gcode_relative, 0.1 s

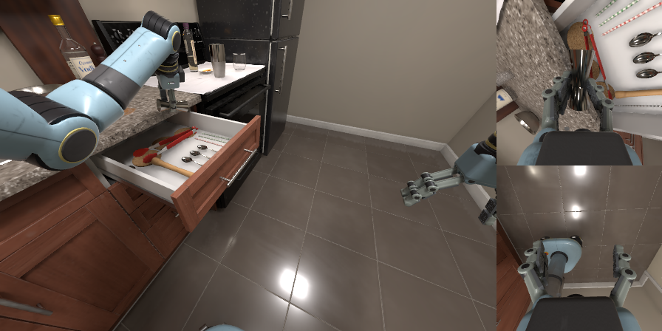R 514 -241 86, -1 0 -100, 0 -100 0, 104. L 561 543 168, 20 44 -88, -45 -75 -48, 27. Camera 150 37 384, 69 33 -64, 43 -90 0

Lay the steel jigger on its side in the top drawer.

T2 G91 G1 X-6.3 Y-9.0 Z-11.6 A-4.5 B-1.4 C2.8 S0.0
